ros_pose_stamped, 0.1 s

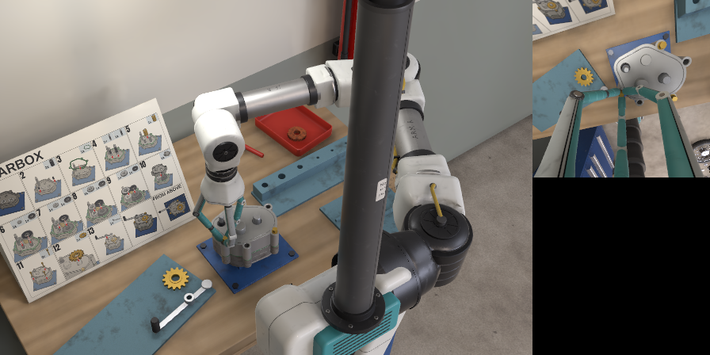R 430 -43 121, 0 0 -100, -68 -74 0, 6, tips 0 -9 199, 9 4 199, -8 6 199. Base. Camera -408 406 1342, 56 -37 -74, -54 -84 1
pose: {position: {x: 0.4295, y: -0.0431, z: 0.1211}, orientation: {x: -0.932, y: 0.363, z: 0.000, w: 0.001}}
gripper: {position: 0.0058}
thumb: {thumb_x: 0.0000, thumb_y: -0.0088, thumb_z: 0.1992}
index: {index_x: 0.0086, index_y: 0.0043, index_z: 0.1994}
middle: {middle_x: -0.0076, middle_y: 0.0058, middle_z: 0.1990}
base: {forward: 0.0000, left: 0.0000, turn_left: 0.000}

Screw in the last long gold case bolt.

pose: {position: {x: 0.4293, y: -0.0423, z: 0.1210}, orientation: {x: -0.740, y: 0.673, z: 0.000, w: 0.001}}
gripper: {position: 0.0000}
thumb: {thumb_x: 0.0000, thumb_y: -0.0021, thumb_z: 0.1966}
index: {index_x: -0.0006, index_y: 0.0002, index_z: 0.1963}
middle: {middle_x: -0.0010, middle_y: -0.0008, middle_z: 0.1960}
base: {forward: 0.0000, left: 0.0001, turn_left: 0.000}
